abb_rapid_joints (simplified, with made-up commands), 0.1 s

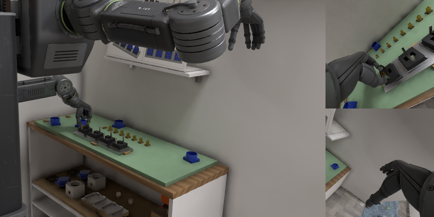R joints -61 82 87 124 85 -81 26, 400 -405 455, 0 0 -100, 100 0 0, 81, tips 13 -10 103, 18 89 104, 3 90 105, -11 90 102, -24 88 86. L joints -19 21 1 115 13 -58 12, 397 284 61, 1 1 -100, -100 -4 -1, 10, tips 12 -23 104, 13 -55 105, 6 -36 61, -8 -34 54, -18 -34 48. Torso joints 919. Base. Camera -501 -945 550, 72 64 -26, 68 -73 6
T_ROB_R: MoveAbsJ [-60.9,81.5,87.4,124.5,85.1,-80.8,26.4], v10, fine, tool0;
T_ROB_R: g_MoveTo 80.6;
T_ROB_R: Set_thumb [12.5,-10.4,103.3];
T_ROB_R: Set_index [17.8,89.0,104.3];
T_ROB_R: Set_middle [3.3,89.6,105.3];
T_ROB_R: Set_ring [-10.5,89.9,102.2];
T_ROB_R: Set_little [-23.7,87.8,85.8];
T_ROB_L: MoveAbsJ [-18.9,21.5,1.0,114.8,12.9,-57.7,12.3], v10, fine, tool0;
T_ROB_L: g_MoveTo 9.5;
T_ROB_L: Set_thumb [12.4,-23.4,104.5];
T_ROB_L: Set_index [13.1,-55.1,105.2];
T_ROB_L: Set_middle [5.7,-35.9,60.9];
T_ROB_L: Set_ring [-8.1,-34.3,54.0];
T_ROB_L: Set_little [-18.4,-33.6,47.9];
Set_torso [918.9];
Set_base [0.0,0.0,0.0];

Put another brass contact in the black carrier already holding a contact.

T_ROB_L: MoveAbsJ [-18.9,21.6,1.2,115.7,13.0,-58.5,12.5], v40, fine, tool0;
T_ROB_L: g_MoveTo 9.6;
T_ROB_L: Set_thumb [12.6,-24.0,104.5];
T_ROB_L: Set_index [13.0,-55.0,105.1];
T_ROB_L: Set_middle [5.7,-36.6,61.5];
T_ROB_L: Set_ring [-8.1,-34.4,54.5];
T_ROB_L: Set_little [-18.3,-33.6,48.1];
Set_base [-0.1,0.1,0.0];
